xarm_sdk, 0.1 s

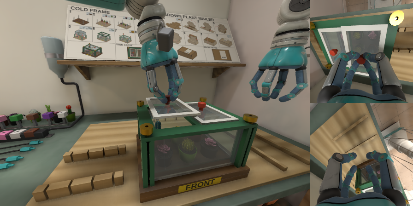R 379 -420 1040, 0 0 -100, -21 98 0, 36, tips 0 -24 123, 24 0 123, 0 25 124, -25 0 123. L 408 -109 1046, -4 -26 -97, -65 74 -17, 15, tips 0 14 123, 14 0 123, 0 -15 123, -15 0 123. Base. Camera 168 -21 1108, 93 -22 -29, -23 -97 0
right.set_servo_cartesian([379.0, -420.2, 1039.9, -179.8, -0.2, -167.8])
right.set_gripper_position(240)
right.move_thumb(0.0, -24.3, 123.2)
right.move_index(24.4, 0.0, 123.4)
right.move_middle(0.0, 24.8, 123.7)
right.move_ring(-24.5, 0.0, 123.2)
left.set_servo_cartesian([408.3, -109.1, 1046.5, -169.9, -11.1, -140.8])
left.set_gripper_position(104)
left.move_thumb(0.0, 14.2, 122.9)
left.move_index(14.2, 0.0, 123.1)
left.move_middle(0.0, -14.6, 123.0)
left.move_ring(-14.7, 0.0, 122.7)
base.move(0.0, 0.0, 0.0)

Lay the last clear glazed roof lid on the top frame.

right.set_gripper_position(242)
right.move_thumb(0.0, -23.8, 123.1)
right.move_index(24.6, 0.0, 123.3)
right.move_middle(0.0, 24.9, 123.7)
right.move_ring(-24.6, 0.0, 123.1)
left.set_servo_cartesian([409.2, -109.1, 1040.1, -170.2, -10.7, -140.3])
left.set_gripper_position(6)
left.move_thumb(0.0, 1.9, 116.3)
left.move_index(-5.5, 0.0, 111.3)
left.move_middle(0.0, 6.1, 111.1)
left.move_ring(4.1, 0.0, 111.8)
